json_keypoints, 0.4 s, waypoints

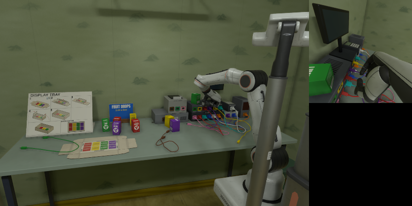R 730 -49 962, 41 -2 -91, -3 -100 1, 4, tips 24 49 154, 25 85 157, 9 62 103, -14 59 91, -31 56 82. Base. Camera -563 670 1391, 94 -21 -27, -21 -98 1
{"arm": {"points": [680.0, -46.6, 1070.9, 730.1, -36.8, 961.7, 729.4, -60.7, 961.9], "thumb": [24.3, 48.6, 154.3], "index": [25.1, 85.2, 156.9], "middle": [9.0, 62.2, 102.6], "ring": [-14.2, 58.6, 91.0], "little": [-31.0, 56.5, 81.8]}, "base": [0.0, 0.0, 0.000]}

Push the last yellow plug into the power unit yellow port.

{"arm": {"points": [673.9, -50.5, 1070.5, 722.9, -34.8, 961.1, 723.8, -65.2, 961.3], "thumb": [24.4, 44.6, 154.3], "index": [25.1, 89.4, 156.3], "middle": [9.0, 62.3, 105.0], "ring": [-14.2, 57.6, 92.7], "little": [-29.7, 55.3, 84.3]}}
